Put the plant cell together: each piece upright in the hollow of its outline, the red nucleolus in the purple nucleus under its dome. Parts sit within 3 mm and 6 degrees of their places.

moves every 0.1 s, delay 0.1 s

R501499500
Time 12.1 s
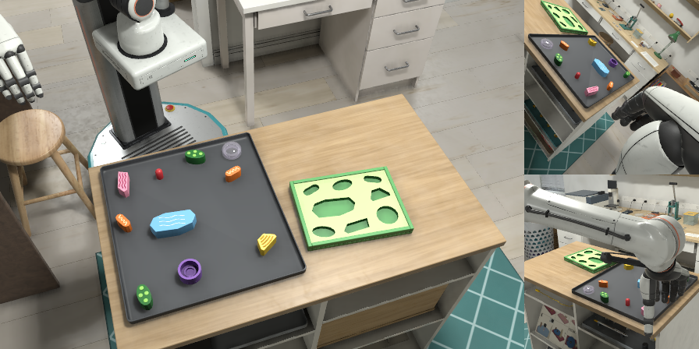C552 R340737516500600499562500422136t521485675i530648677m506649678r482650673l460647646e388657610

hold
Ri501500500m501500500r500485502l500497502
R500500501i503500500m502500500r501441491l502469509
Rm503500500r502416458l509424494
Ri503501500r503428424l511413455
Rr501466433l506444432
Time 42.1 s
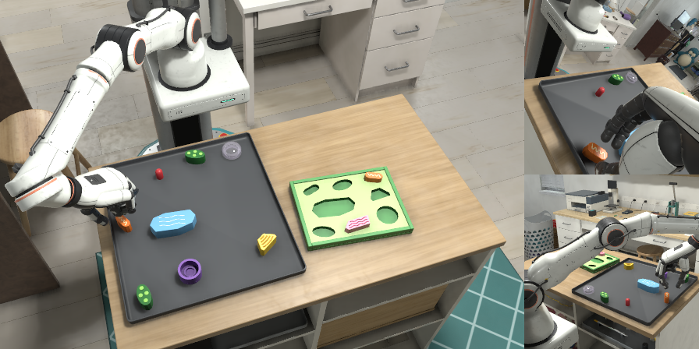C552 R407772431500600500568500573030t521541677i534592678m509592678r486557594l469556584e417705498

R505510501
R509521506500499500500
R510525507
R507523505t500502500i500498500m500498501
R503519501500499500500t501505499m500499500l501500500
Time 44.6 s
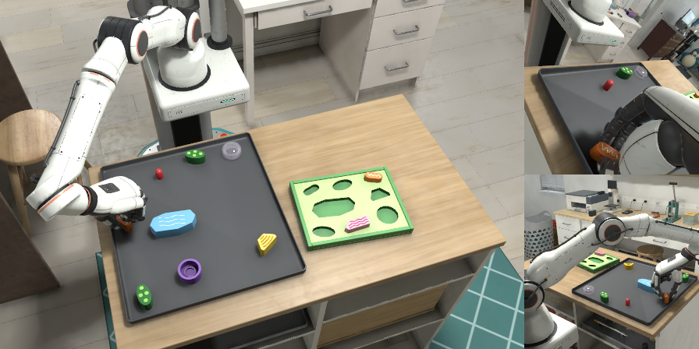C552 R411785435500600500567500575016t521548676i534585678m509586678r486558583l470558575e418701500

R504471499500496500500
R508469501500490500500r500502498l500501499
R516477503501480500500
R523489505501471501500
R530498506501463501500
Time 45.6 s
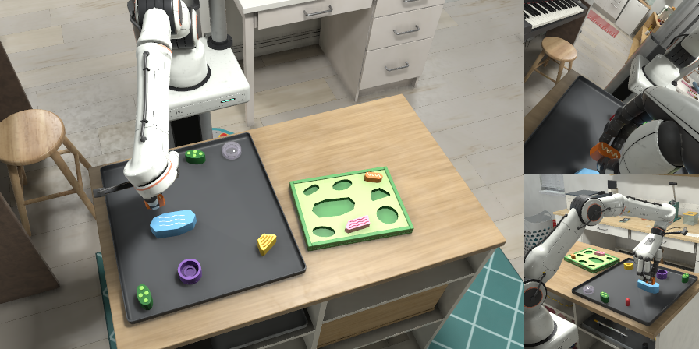C552 R434771442501600499467502594016t521548676i534585678m509586678r486560579l469560572e441687508

R539501501501453502500
R541501500500452501500
R543501500501453501500
R544500499501453501500
R546501499500452500500
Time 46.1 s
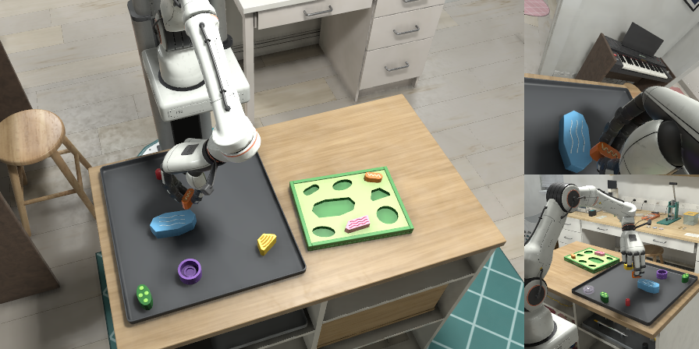C552 R458771444499600501403499523016t521548676i534585678m509586678r486560579l469560572e457674526

R548501500500452499500
R550501501499453499500
R552501502499452499500
R552501504499453499500
R553501506499454499500
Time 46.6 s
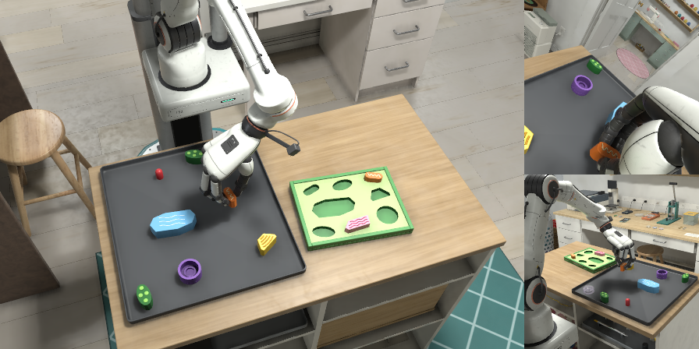C552 R482771446499600500417499444016t521548676i534585678m509586678r486560579l469560572e459666540

R554501508500454499500
R553501510500454498500
R550500512500457497500
R548500514500459497500
R542501513500464498500
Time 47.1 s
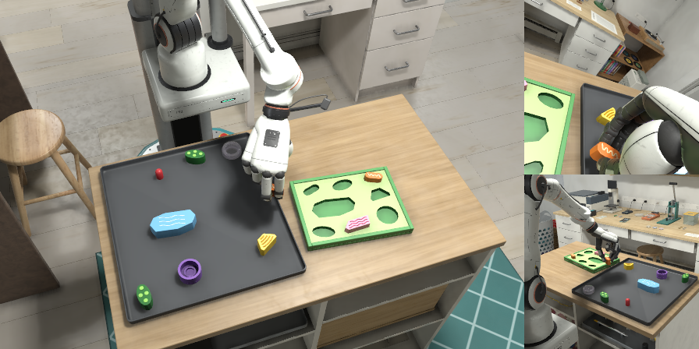C552 R511771453498600500487499401016t521548676i534585678m509586678r486560579l469560572e456661552

R536501512500468498500
R529500510500474497500
R525500509500478497500
R520503507501482498500t502510498m500494498r499501500
R517505506501484498500
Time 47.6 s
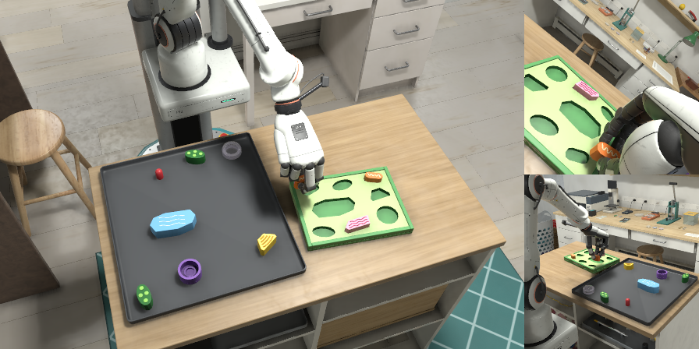C552 R528771460499600498539499408016t521548676i534585678m509586678r486560579l469560572e454660554

R513507505501487498500
R509508503501491498500
R505507501501495498500
R502505499
R500504498
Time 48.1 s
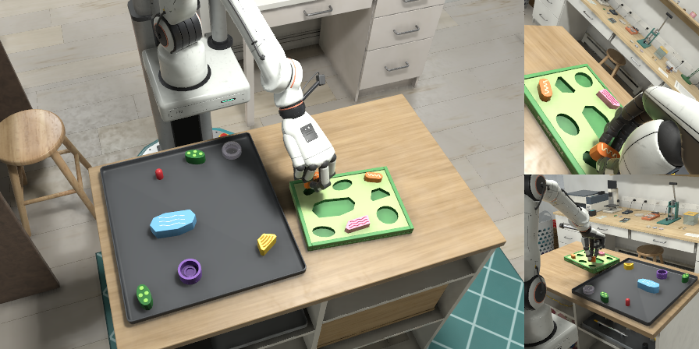C552 R533774463500600499555499417016t522547677i534584678m509585678r485561580l469560573e456661552

hold
R500501498
hold
R500502498500499500500
R499508497501498500500
R499514497501498501500
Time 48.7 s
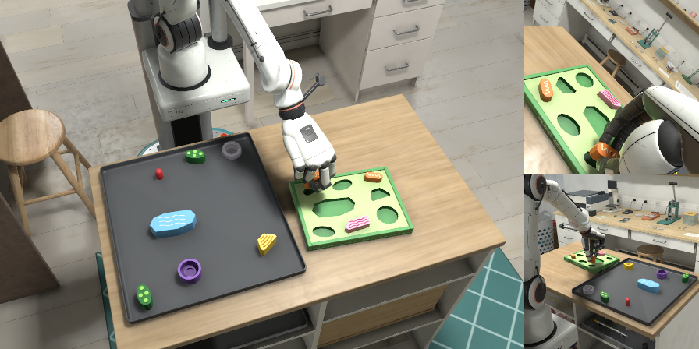C552 R534775463501600499555499417016t522547677i534584678m509585678r485561580l469560573e456661552

R499515497
R499513498
R499511498
R499510498
R499506497
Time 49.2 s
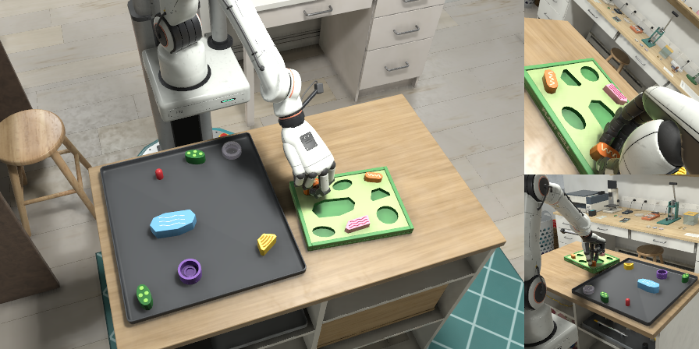C552 R533782463500600500557500418016t522547677i534585678m509585678r485561580l469560573e458663549

hold
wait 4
R499500497
hold
hold
hold
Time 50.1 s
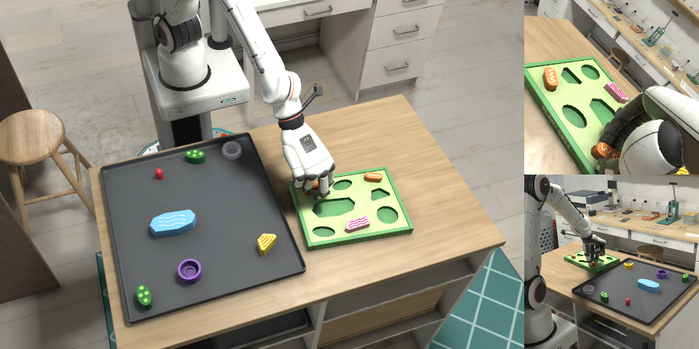C552 R533783462500600500557500418016t522547677i534585678m509585678r485561580l469560573e458663548

Rt501506498i499497499m500498499
Rt500501500i500499500m500499500
Rt500499500i500501500m500501500
Rt500498500i500502500m500502500
Rt500498500i500503500m500503500
Rt500498500i500503500m500503500
Rt500497500i500503500m500503500
Rt500496500m500501500
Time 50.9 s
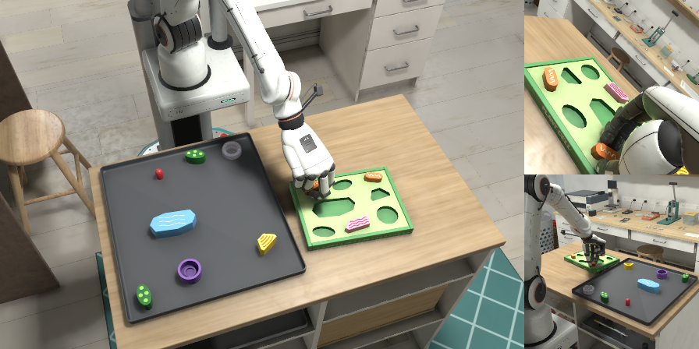C552 R533783462500600500557500418022t521544677i534588679m509588678r485561580l469560573e458663548

hold
Rt501496500
R499497498t501496500
R499490498r501500500l499500500
R497483496501499500500i500501500r501499502l500499502
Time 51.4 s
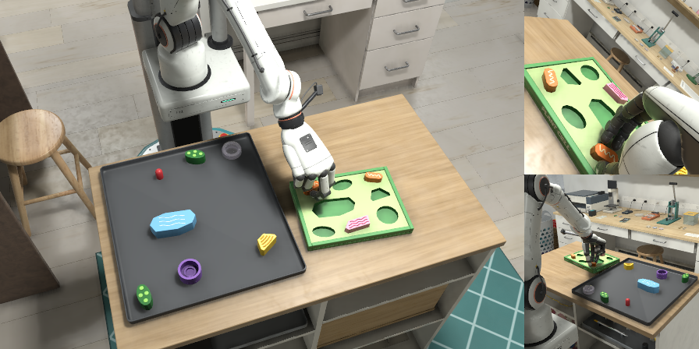C552 R533782462500600500557500418028t522540677i534590678m509590678r485561580l469560573e458663548

R495478493501498500500t500502500r501498506l499500504
R491480489500498500500t499497500i500506500m500506500r500498505l501498505
R486487483500497500500t499495500i500508500m500508500r499498509l502497508
R481496479501495500500l502496505
R478500475501494500500r500499506l501499503
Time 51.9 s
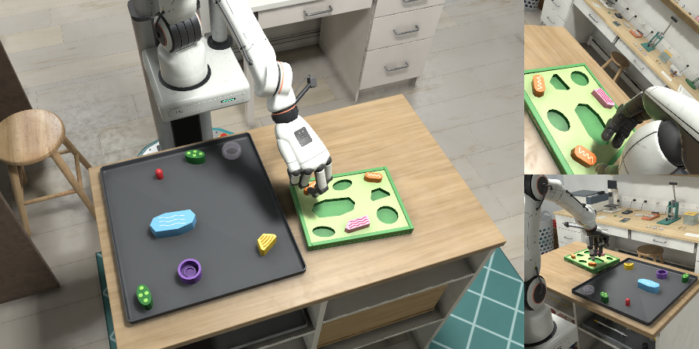C552 R527772456500600500562500421040t521536677i534597678m509597678r486558590l469556581e454661549

R476501473500494500500r500500503l500500502
R473502470500494500500r500500503l501500503
R470501467500493500500
R467501464500492500500
R465501461500492500500
